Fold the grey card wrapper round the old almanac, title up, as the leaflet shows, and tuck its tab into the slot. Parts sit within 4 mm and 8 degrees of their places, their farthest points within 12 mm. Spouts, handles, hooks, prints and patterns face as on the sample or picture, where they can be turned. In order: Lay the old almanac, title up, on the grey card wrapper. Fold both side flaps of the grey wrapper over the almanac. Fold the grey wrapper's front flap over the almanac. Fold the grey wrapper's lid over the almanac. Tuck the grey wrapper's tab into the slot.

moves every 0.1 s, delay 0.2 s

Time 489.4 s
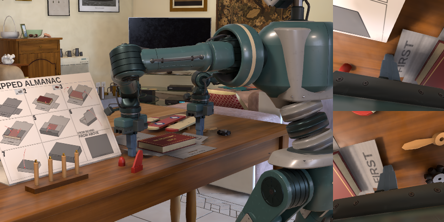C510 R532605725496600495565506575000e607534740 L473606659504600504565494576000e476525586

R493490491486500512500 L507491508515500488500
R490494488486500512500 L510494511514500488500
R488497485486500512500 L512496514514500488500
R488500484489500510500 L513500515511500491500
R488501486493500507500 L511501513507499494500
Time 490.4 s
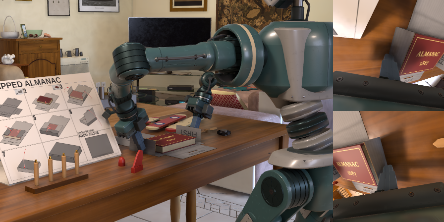C510 R525604717474592470560540569000e613542742 L481604667526592530560460570000e478524583

R501507502514500488500 L498507498486500512500
R501505503514500488500 L498506499486500511500
R500503502512500490500 L499504500488500510500e491501522
R499502499508500494500 L500502502493500507500
R498501497504500497500 L502501503497500504500
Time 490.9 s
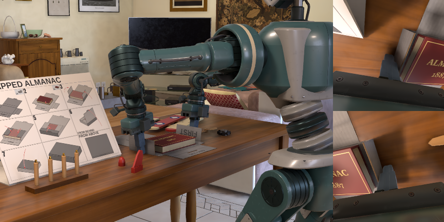C510 R525607717494600492565510576000e601535736 L480607666507600507565490575000e474526593

R498500497 L502500502
R498497497 L502497502
R498494498 L503494503
R497491497499500501500 L503491504
R495489495498500502500 L505489506
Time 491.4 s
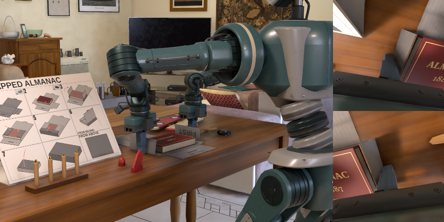C510 R524606716497600496565505576000e598534734 L481606667503600504565495576000e473526595

R493488492497500503500 L507487508
R491489490496500504500 L509489511
R490491489495500504500 L510491512
R492493491496500503500 L508493510
R495492494497500503500 L505493506
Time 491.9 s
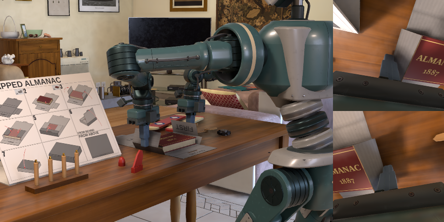C510 R521600712492599491565512575000e598533734 L484601671503600504565495575000e472525598

R495491494496500504500 L505491505500500500500
R494492494495500504500 L506492507499500501500
R493498492495500504500e501502501 L507496509497500502500e496497516
R491499490495500505500e501506500 L508498510497500502500
R492500490495500505500 L509500510498500502500
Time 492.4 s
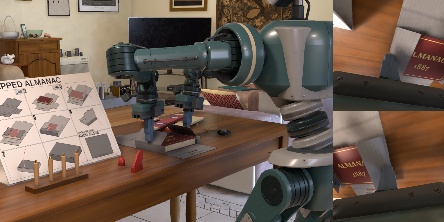C510 R518597709486598484564522574000e599533734 L487597675502600502565498576000e471525603

R493502491494500505500 L508503509
R496504494492500506500 L506505507
R498504498491500507500 L503506504
R500503500491500508500 L501506501
R500504501492500507500 L500506500
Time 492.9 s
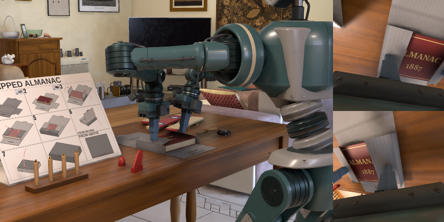C510 R515598705476593471560538570000e602539736 L491599679500600500565500576000e470525609

R500503501495500504500
hold
hold
R500502501498500502500 L501501501500500499500
R501502501496500504500 L501501503501500499510
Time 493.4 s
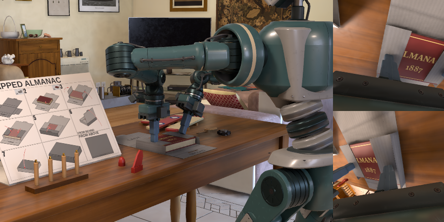C510 R515598705469588464557547567000e606542737 L491600679500600500565500576000e470525610

R501502501492500506500 L501499506502500498507
R500502500489500508500 L501498509502500498516
R501502501489501509500 L501498510502500498500
R501502501491501508500 L502498511502500498525
R501503501494500505500 L502498511502500499500
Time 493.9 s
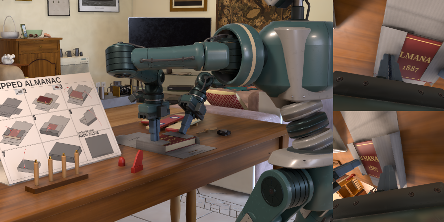C510 R515598705459577452550564558000e613549739 L492599682503600502565496576004e470525611

R500503500497500502500 L501499512501500499540
L502499513501500499500
L502499513501500499540
L501499513501500500536
L501500513501500500540
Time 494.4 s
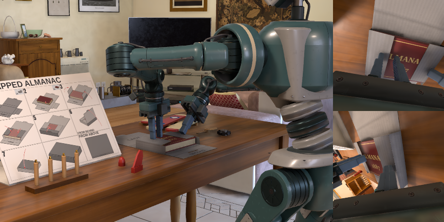C510 R515598706454572447547570554000e615553739 L493598688505600505565493576032e469526616

L501500512501500500533
L502500512501500499539
L501500512
L501500512500500500537
L501503509498500502500
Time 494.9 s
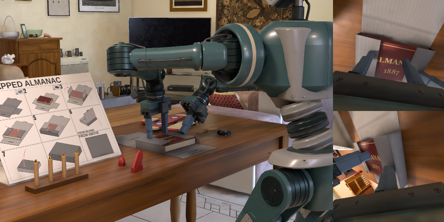C510 R515598706454572447547570554000e615553739 L494598695505600506565492575077e469526622

L501505506497500503524
R501501501 L500508503497500503500
R503498501501500499500 L499510501497500503500
R507494503504500497500 L499509500497500502500
R512490505506500495500 L499509500
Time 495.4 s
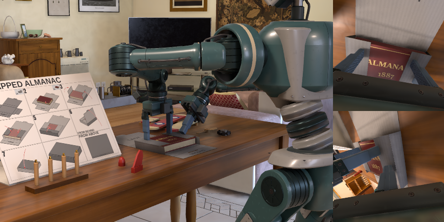C510 R516597706455572447547569554000e616552739 L494600698500600501565499576110e470527629

R518489507509500493500 L499509499
R523492509512501492500
R526495509514502492500
R527498507515502492500
R526501498514502491500
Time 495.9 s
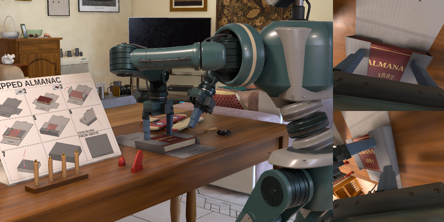C510 R526592709463585463555552565000e620542745 L494600698500600500565500576109e470527629

R525503486513501490500
R523506473510500489500
R520508463508499489500
R519510457507499489500
R519510456507499489500
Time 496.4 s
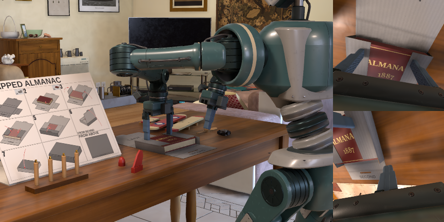C510 R539594699479596484563526573000e616533745 L494600698500600500565500576109e470527629

R516510459507499490500
R511511464506499491500
R502512473505500492500
R494514481505500494500
R490514489504500496500
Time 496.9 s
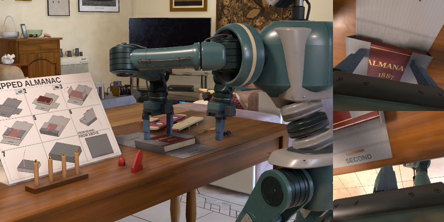C510 R546600679496600496565506576000e600533735 L494600698500600500565500576109e470527629

R491513494502500497500
R494511497
R497509499
R498506500
R499504501
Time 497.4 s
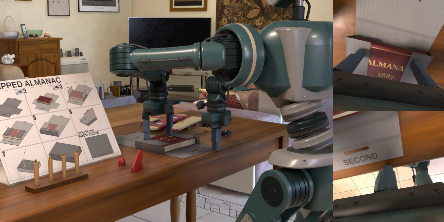C510 R543606675500600500565500576000e593536729 L494600698500600500565500576109e470527629

hold
hold
R497502503
R494502505
R492502507501500500500
R492502507
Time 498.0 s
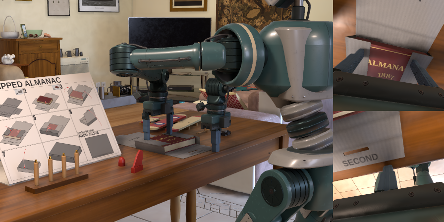C510 R542607675500600499565500576000e593536729 L494600698500600500565500576109e470527629

R493502507
R494502506
hold
hold
hold
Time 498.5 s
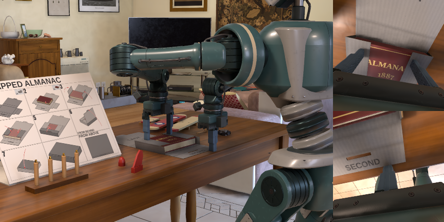C510 R540607677501600500565500576000e593536729 L494600698500600500565500576109e470527629

R496501504
R496499504
R496498504
R496495503500500501500
R496493504 L500509499
R495491505
R494489505
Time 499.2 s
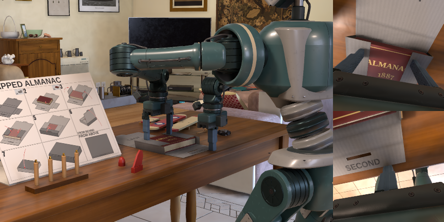C510 R540606677501600499565500576000e593535729 L494600698500600500565500576109e470527629

R496490503
R496493503
R497497503
hold
hold
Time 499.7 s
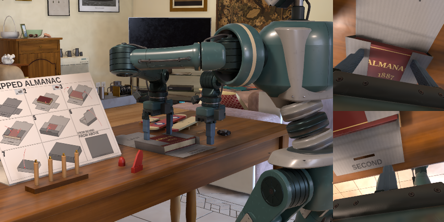C510 R538601679500600500565500576000e593532729 L494600698500600500565500576109e470527629

hold
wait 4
R503504497
R507507494
R508511494
R505513497
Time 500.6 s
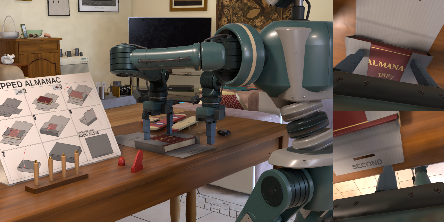C510 R540602678500600500565500576000e593533729 L494600698500600500565500576110e470527629

R501512499
R499509501
R497505502
R496502504
R495501504501500501500
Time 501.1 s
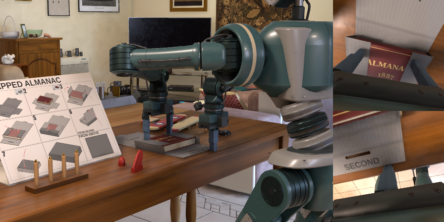C510 R541607677500600500565500576000e593536729 L494600698500600500565500576110e470527629

R496500504502500502500
R496498503505500506500
R495495504508500510500
R494492505509500510500
R493490506507500508500
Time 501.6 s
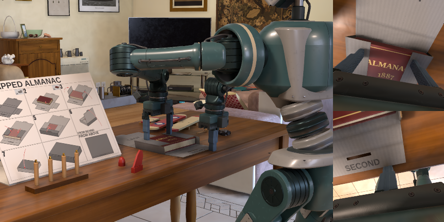C510 R540606677493600506565500576000e593534729 L494600698500600501565500576110e470527629

R493491506
R493493506500500501500
hold
R494499505
hold
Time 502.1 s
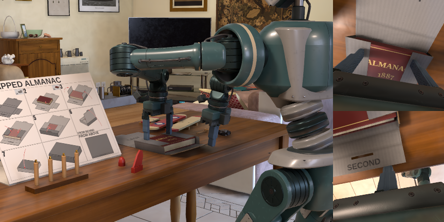C510 R539602678488599510565500576000e592530729 L494600698500600501565500576110e470527629

hold
R492496506504501504500 L502509499e500498503
R490490509506501507500e498488499 L503509500499501499493e500499504
R486486512507500509500 L504509501
R484486515508500510500
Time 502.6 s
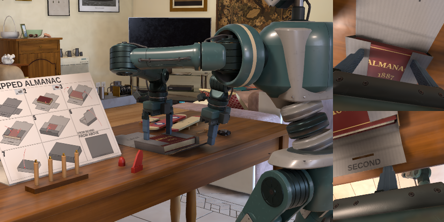C510 R538600679484598514565500576000e592528729 L494600699500600501565500576109e470526630

R482489516509500510500
R481492516509500510500
R481496517507500509500
R482498516505500506500
R483500515503500503500
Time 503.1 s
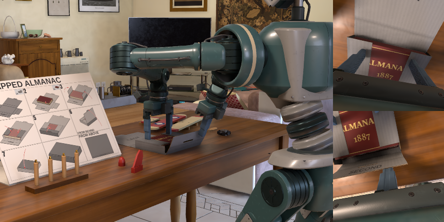C510 R530595686468591527565500576000e591523729 L494600699500600500565500576102e470526630

R485503512
R488505510
R491505509
R495506506499500499500
R499506502498500498500
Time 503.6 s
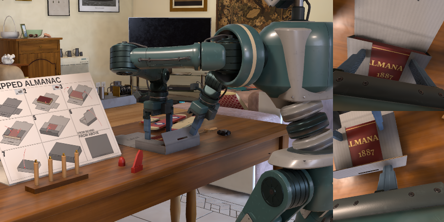C510 R523596691465589529565500576000e591523728 L494600699499600501565500576102e470526630

R505508498497501496500
R509511494495501494500
R511513491494500493500
R511513491493500492500
R513512490492500490500
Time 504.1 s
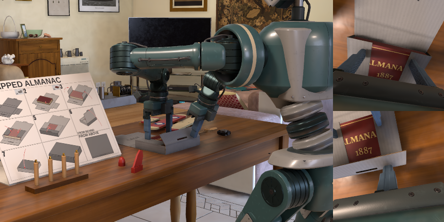C510 R525598690471593524565500576000e591525729 L494600699499600501565500576102e470526630

R513509490492500490500
R513509489492500491500
R511510490492500491500
R507512493493500492500
R503511497494500493500
